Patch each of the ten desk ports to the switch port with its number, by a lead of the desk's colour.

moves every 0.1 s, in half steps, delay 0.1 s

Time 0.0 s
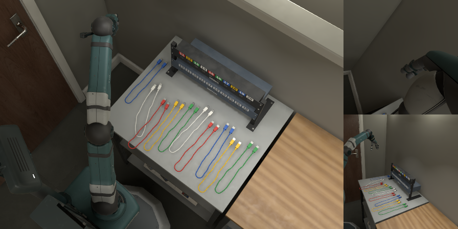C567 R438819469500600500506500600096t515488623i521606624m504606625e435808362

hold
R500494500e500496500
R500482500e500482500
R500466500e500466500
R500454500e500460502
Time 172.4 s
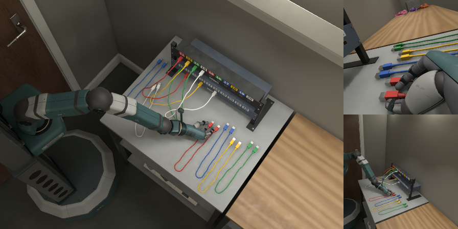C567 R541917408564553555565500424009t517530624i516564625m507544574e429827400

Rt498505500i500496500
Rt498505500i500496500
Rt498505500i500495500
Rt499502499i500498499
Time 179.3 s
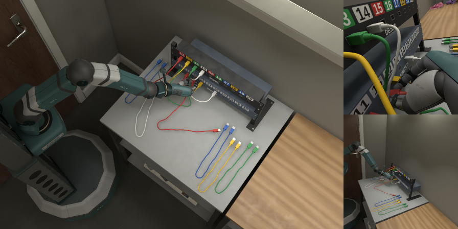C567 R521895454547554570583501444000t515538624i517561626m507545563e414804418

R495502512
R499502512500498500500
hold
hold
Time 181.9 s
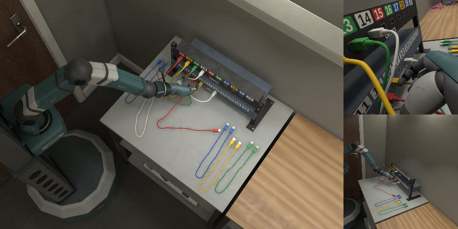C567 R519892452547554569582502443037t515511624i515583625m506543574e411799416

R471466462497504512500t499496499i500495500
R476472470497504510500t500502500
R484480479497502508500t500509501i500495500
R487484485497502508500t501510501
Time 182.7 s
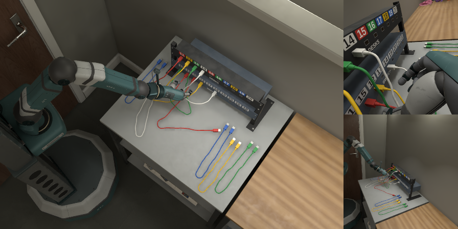C567 R512884443544561566579508439031t515514624i515578625m506543574e402791412

R500500498t500503500i500494500
R511510485500504498500t500510500i500488500
R525520468502506496500t500511500i500488500
R538532449502510496500t500511500i501488500
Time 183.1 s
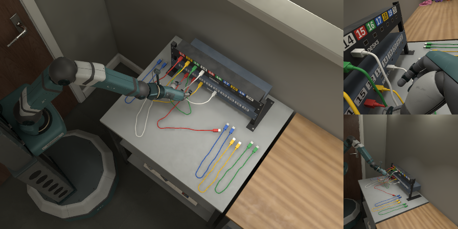C567 R513885441546560566578508438021t515521624i515570625m506543574e405793411

R547540433500512494500t500510500i501489500
R552546426500514494500t500510500i500495500
R554546424501514492500t500501500
R554546422501514492500t501509497i502489497m500500499
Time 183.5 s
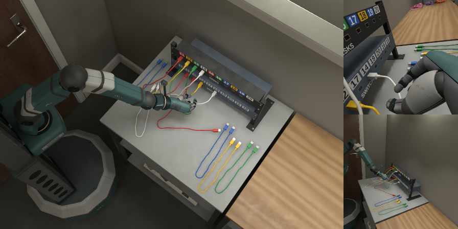C567 R523893427553558562573506432003t515533624i516559625m506543574e414802407

R552546422500512494500t500503500i500498500m500501500
R550546422500512494500t501510497i502491497m500500499
R546546421501512492500t502521492i503482491m500500497
R537540433500510494500t500501500i500498500m500499500
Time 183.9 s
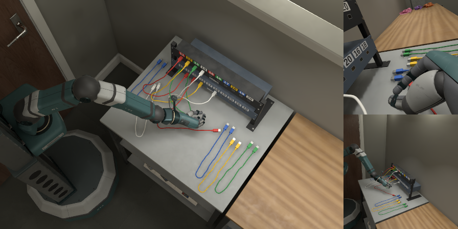C567 R535903412561555557567503425000t516540623i517552623m506544573e423814401

R528532448500508496500t500502500i499498500m500500497
R519522461498506496500t499494502i497507502m500500502
R512516471t500496501
R507510483500502498500t500497501i499504501
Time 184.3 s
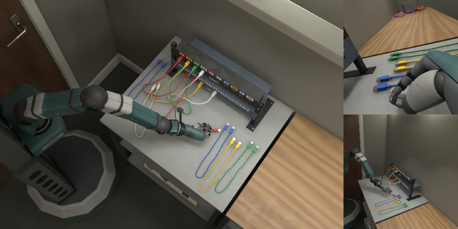C567 R540909403566553554563500422000t515539623i517553624m506543572e426820398

hold
hold
hold
Rt500489500i499511500
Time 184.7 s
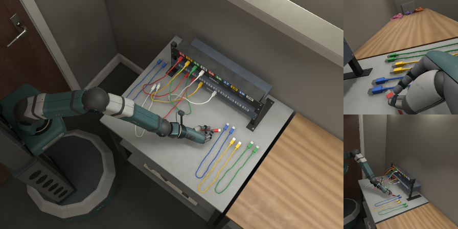C567 R541910400567553553562500422000t515536624i516557625m506543574e427821397

R502500500
R510504501
R518510503i500504500
R526518504
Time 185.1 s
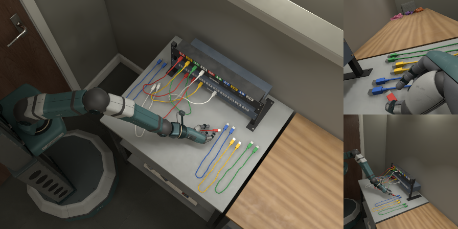C567 R542911401567552553562500422014t515526624i515567625m506543574e427822397

R528524504500498502500
R520524504
R510522501
R504516500
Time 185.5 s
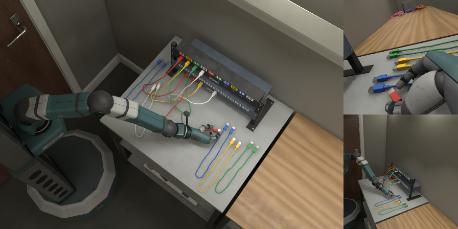C567 R547915402566553553563500422016t515525624i515568625m506543574e429829398

R502512500
hold
hold
Rt499505500i500495500
hold
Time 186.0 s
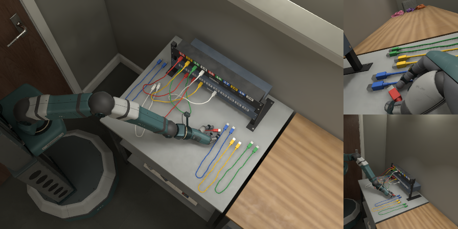C567 R548917402566553553563500422015t516525624i516568625m506543574e430831398

R498504500i500495500
Rt499504500i500495500
Rt499504500i500494500
Rt499504500i500493500
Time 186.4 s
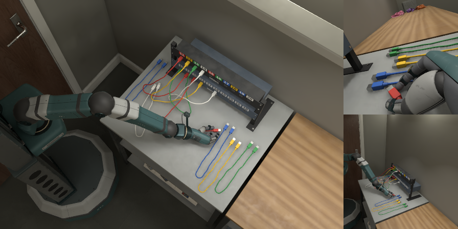C567 R547917402566553553563500422009t516530624i516564626m506543574e430831398

Rt499503499i500495498
R500504500t500509497i501489496m500500498
Rt500516495i502485494m500500497
Rt500518494i502485494m500500497
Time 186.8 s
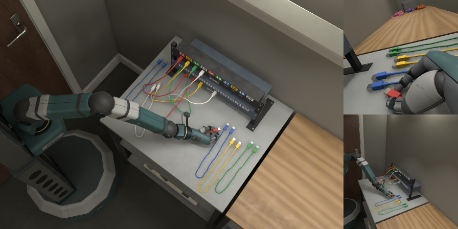C567 R547917402566553553563500422004t517532624i516559625m506543574e430831398

Ri503484494m500500497
Rm500500497
Rm500500497
Rm500500497
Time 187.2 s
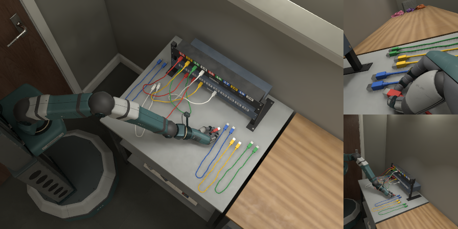C567 R547917402566553553563500422002t516534624i516559625m506544570e430831398

hold
Rm500500497
hold
R498500500m500500497
R496486502
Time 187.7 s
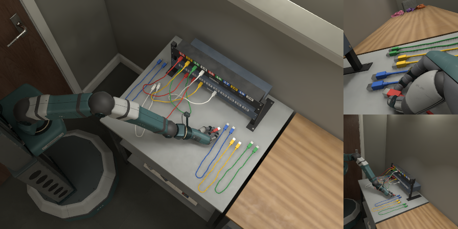C567 R547917402566553553563500422002t517535624i516559625m506544565e430831398

R492468505t500513496i502486495m500501498
R487448515498498500500t501507498i501491497
R480434527498496500500t502505499i500493498
R477424542500494500500
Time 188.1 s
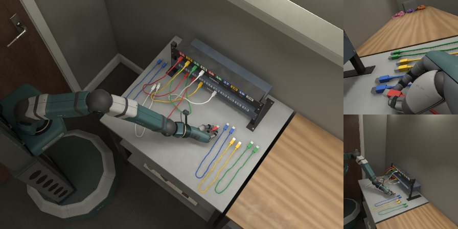C567 R546911403565553554563500423002t515535624i516559625m506545563e428825398

R476416554500492500500
R475414562500490500500t501507498i501492498
R477416566500490500500i501493498
R477418570500488502500
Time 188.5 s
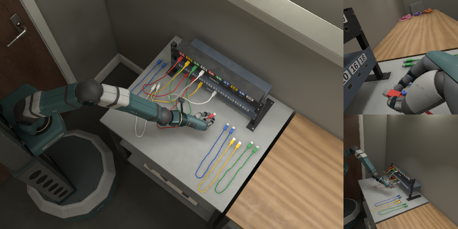C567 R540892415562553558568500427003t516534624i516559625m506545563e419808404

R474420572498488502500
R472422574500488500500i501492497
R474428574500488500500i501493497
R481442565500490500500i501493498
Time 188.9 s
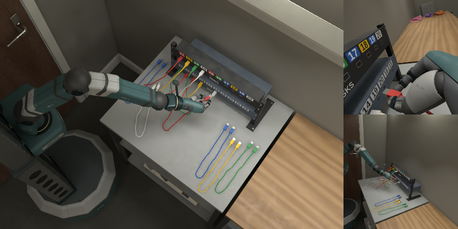C567 R535878428558554562573500432003t516534624i516559625m506545563e412800407

R488456555500492500500
R499474542500494500500t502506498
R508488533500494500500
R507496519
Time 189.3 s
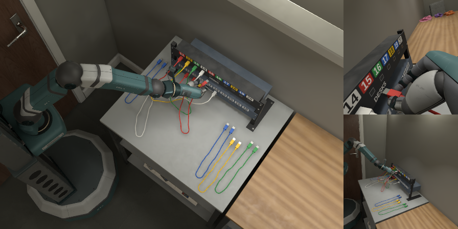C567 R532868439554554565577500437003t516534624i516559625m506545563e408795411

hold
hold
R500500500
hold
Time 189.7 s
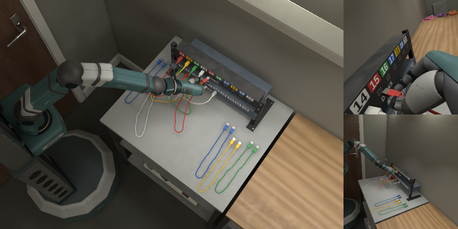C567 R533867441553554566578499437003t516534624i516559625m506545563e408796411

hold
hold
hold
R502500500498500502500
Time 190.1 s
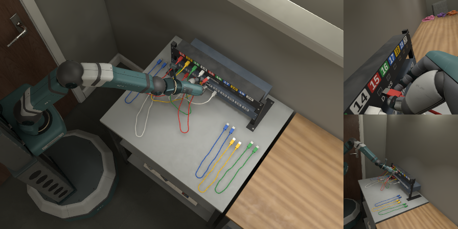C567 R533868441553554566578499437003t516534624i516559625m506545563e408796411

R504500500496498502500
R506500502494498500500
R506500504494496500500
R504500504494496500500
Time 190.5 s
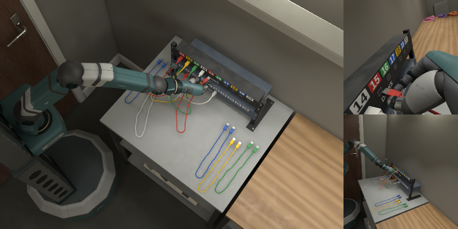C567 R534868442552556565579498439003t516534624i516559625m506545563e409796412

R504498502496498500500
R504498500498498500500
R502500500498498500500
R504500504
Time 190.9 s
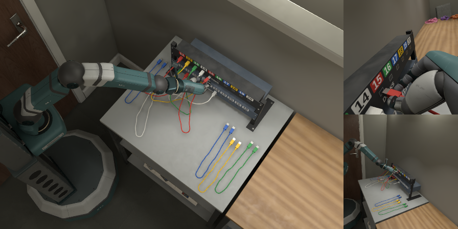C567 R535868442551558564580496440003t516534624i516559625m506545563e409797412

R504500506
R502500506
R500500504
R502498504
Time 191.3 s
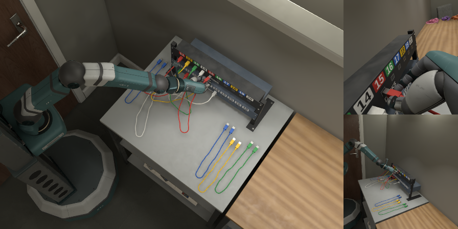C567 R535868443550558564580496441003t516534624i516559625m506545563e409797412

hold
R504500504
R506500504
Rt501507498i502491497
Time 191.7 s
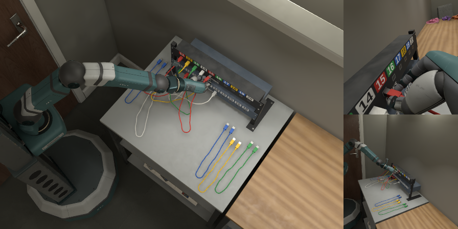C567 R536868444550558564580496441003t516534624i516559625m506545563e410798412

Rt501509498i502489497
R502502504t501511497i502488496
Rt501513496i502486495
Rt501514495i502485494
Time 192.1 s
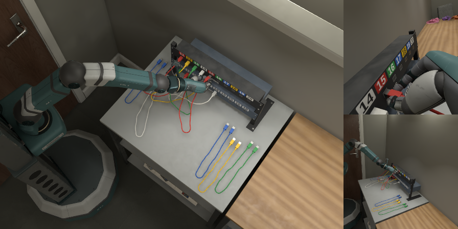C567 R536868444550558564580496441002t516534624i516559625m506545563e410798412

R502500504498500500500t502516494i503483493
hold
Rt502516495
R500502504500500500500
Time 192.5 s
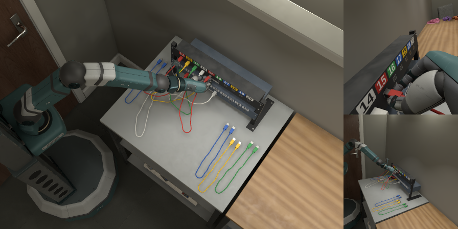C567 R536867444550558564581496441002t516535623i516558625m506545563e410798412

hold
hold
hold
R504500504t502520492i504479491
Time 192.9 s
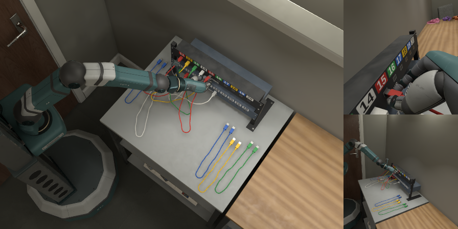C567 R536868444550558564581496441002t516535624i516558625m506545563e410798412

R508500507t504531485i507468483m500500501
R507502511t505535481i507464479
R505502514500498500500t505535481i507463478
R505502516t506535482m500500499
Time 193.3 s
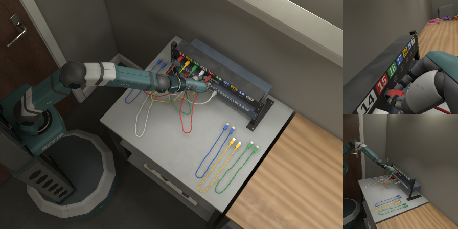C567 R537867444550558564581496441000t516537623i516559625m506545563e410798412

R505502518500498500500
R510502525t506534482
R514504529500496500500
R512504527t505535481
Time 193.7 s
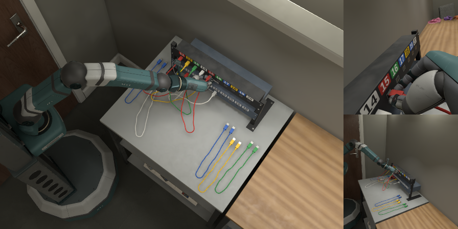C567 R538867446550558565581496442000t516537623i516559625m507545562e411799413

R504504522
hold
hold
hold
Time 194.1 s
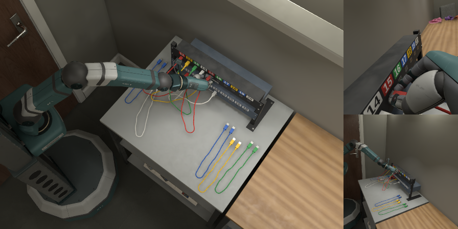C567 R538867446549558565581496442000t516537623i516559625m507545562e412800413

hold
R503504512
R502504502500500500500
R502504500
hold
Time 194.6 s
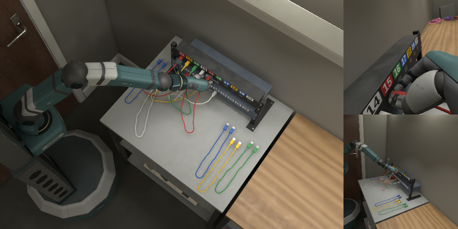C567 R538867446550558565581496441000t516537623i516558625m507545562e411800413

R502504504
R502504504500500500500
R502504502
hold
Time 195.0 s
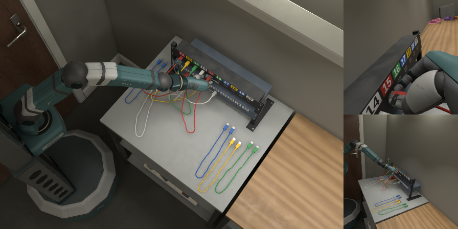C567 R538867446550558565581496441000t516536623i516558625m507545562e412800413

R502504504t503528487i506471485
R501504508t501510497i502490497
R499504508t500499500i500501500
R491504491t500497500i500503500
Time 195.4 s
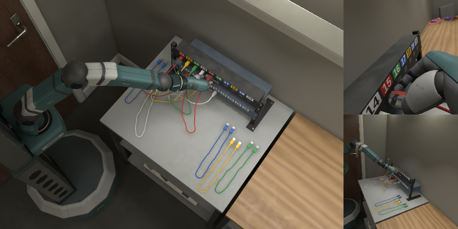C567 R538867446550558565581496441001t516536623i516560625m507545562e412800413

R480506470498504500500t500497500
R479504466500504500500
R486500477
R495500492t500499500m500500502
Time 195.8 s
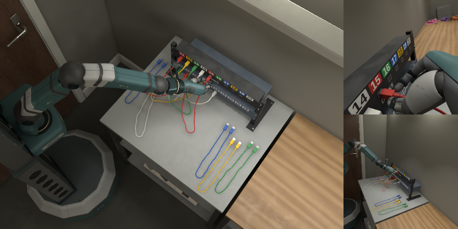C567 R535868441551558563580496440005t516533623i516562625m507545562e409797411

R498500498500500502500t500498501
Rm500500505
R500500500500500500500m500497506
Ri500501500m500499507
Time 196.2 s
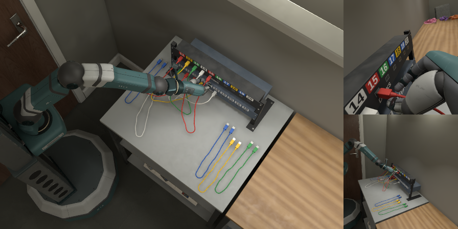C567 R535868441551558563580496439007t515531624i516562625m507544566e409797411

R500500500t500505500i500496500m500500507
R500498498
Rt500505500i500495500
R502500498t499504500i500495500
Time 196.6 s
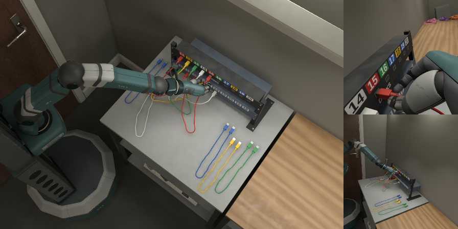C567 R535868440551558563579496439001t516535624i516559625m507543574e409797411

Rt500504500i501495500
Rt500502500i501495500
Rt500504499i501495499
Rt501514495i502486494m500500497
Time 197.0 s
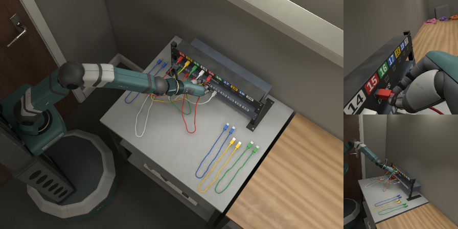C567 R535868440551558563579496439000t515537625i516555626m507543574e409797411

Rt502523491i504478490
Rt503525490i505476489m500500497
Rt502521492i504480491m500500497
R500502504t501513495i502488495m500500497
R499502512500498500500t501511496i502489496m500500497
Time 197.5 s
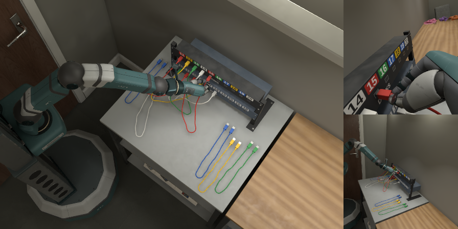C567 R535868440551558563579496439000t515538624i516554626m507544569e409797411

R499502516t501513496i502488496m500500497
R500500520500498500500t502515495i503485494m500500497
R506502523500498500500t502517494i503482493m500500497
R512502527500496500500t504519493i504479491m500500497
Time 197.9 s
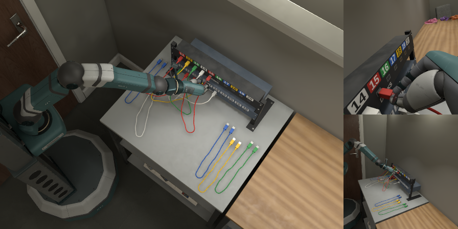C567 R534868441551558564580496440000t513540624i516555626m507544566e409797411

R512502529t504521492i504477490
R510504529t505523490i505475488m500501498
hold
R506506523
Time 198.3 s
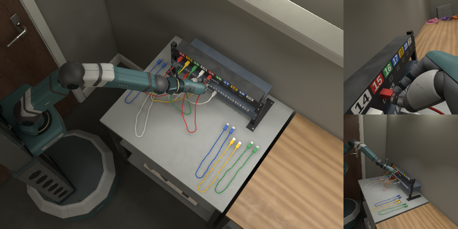C567 R535867442550558564580496440000t513541624i516555626m507544563e409797412

hold
hold
R503506508500500500500t504519492i504477490m500500501
R500506498t503507496i502489495m500498503
R500506496498500500500t502494500i500504499m500500506
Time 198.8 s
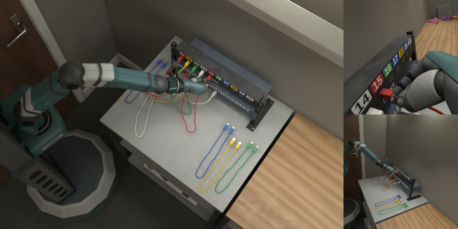C567 R535867442550558564580496440000t513541624i516555626m507545563e409797412

R500504498500500500500t501489501i498509500m500499506
R497496492t500489501i498510500
R491488485500502500500t500493501i499507500m500500502
R486478477500502500500t500498500i500502500m500500502
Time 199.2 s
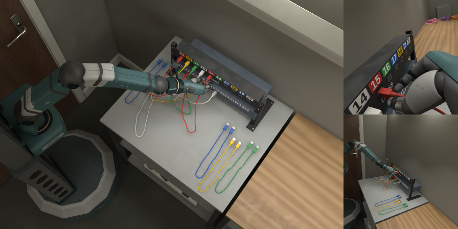C567 R535868441551558563580496440007t515531624i515563625m507543570e409797411

R482474471500504500500
R490472451502508502500i500499500m499500502
R503472432504512506500m499500502
R514474421503514508500m500500502
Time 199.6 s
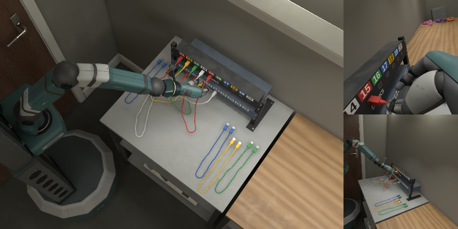C567 R532863434553558562577497437010t515529624i515565625m507543572e405792409

R519476415503516508500m500500502
R519476409505516508500
R519478411505516508500
R518482423504514506500
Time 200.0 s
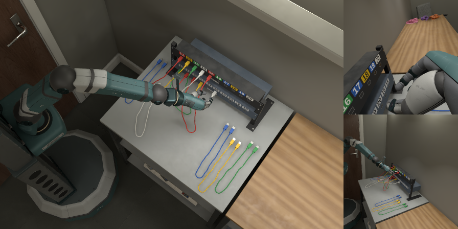C567 R536857414557560557569504427010t515529624i515565625m506543574e404792402

R515486439504512504500
R510488455502508502500
R504492468502506502500
R503496482
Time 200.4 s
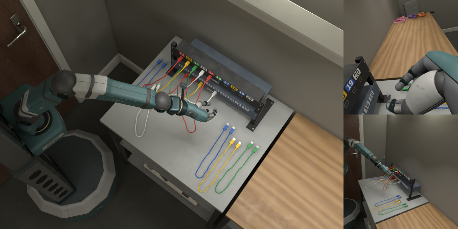C567 R539854403559560554563508423010t515529624i515565625m506543574e405792399

hold
hold
hold
R506520500
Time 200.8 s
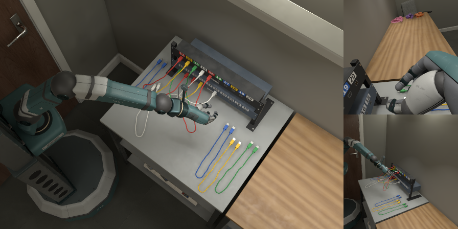C567 R539854401559560554562508422010t515529624i515565625m506543574e405793399

R512546501498500498500
R522574502498500496500
R526588502498500494500
R528598502501500492500
